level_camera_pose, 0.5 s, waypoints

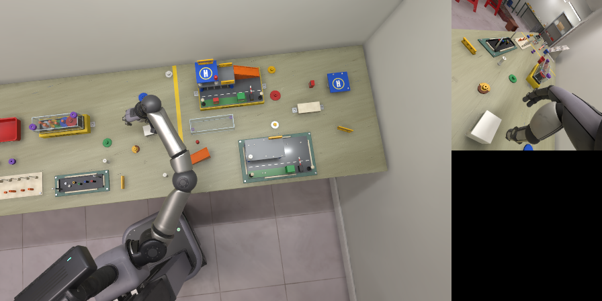R -362 1195 314, 0 100 0, -100 0 -4, 55, tips 13 5 105, 21 73 106, 5 73 106, -9 34 56. Base. Camera 1319, 0 99 16, 100 0 0
R409799329500600500400500496055t500500500i500500500m500500500r500500500 B500500500

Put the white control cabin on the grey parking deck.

R415812325501600500403501475060t500497500i500503500m500503500
